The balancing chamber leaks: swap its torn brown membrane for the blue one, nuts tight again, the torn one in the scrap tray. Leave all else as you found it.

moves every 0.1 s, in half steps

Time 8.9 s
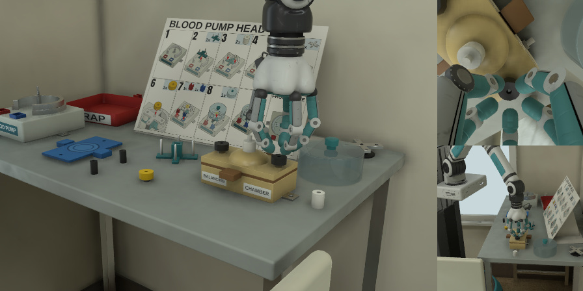C517 R526561449500600500579500439029t500476645i522493645m513518645r487518645l479493645e452430430

R498528496m503504502r497504502
R497520498t500499501i501499501m501501501r499501501l499499501
R498510499t500504500i497501501m498497501r502497501l503501501
Rt500505500i496501500
Rt500505500i495501500m497496500r503496500l504502500
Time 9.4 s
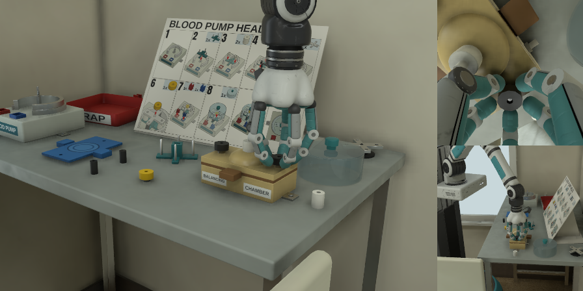C517 R526565449500600500579500439028t500478647i521493647m513518647r487518647l478493647e454432431

Rt500505500i495502500m497495500r503495500l505502500
Rt500505500i495502500m497495500r503495500l505502500
Rt500500499i495502500m498497500r500499500l505501500
Rt500502499i498501499m498497498r502497498l502500499
R498500499t500512494i485505491m490486490r510486490l515505491
Rt500521488i474509481m483476480r518475480l527509481
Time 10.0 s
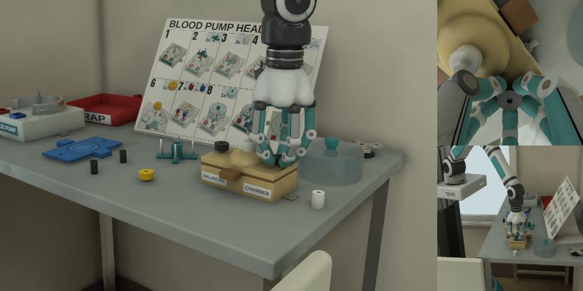C517 R526565449500600500579500439022t500481647i517494647m511515647r489515647l482494647e454432431

Rt500527483i466511473m478470472r522470472l534511473
R498498499500492500500m479470473r521470473
R498496499500480500500i468511474m480471473
R498496499500464500500i469511475
R498496499501450498500i469512475m480471474
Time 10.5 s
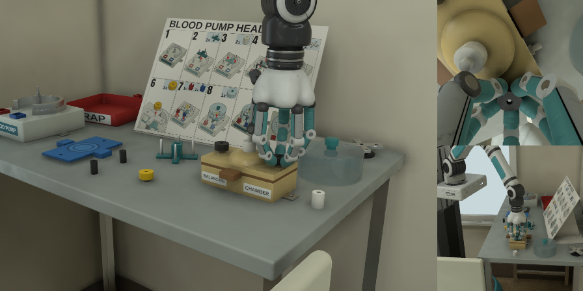C517 R526565449500600500585500447019t500482646i515494646m510514646r491515646l483495646e454432431

R498496499501432498500
R498496499500412500500r519469474
R498496499500402500500
R498496499500400500500
R498496499500398500500
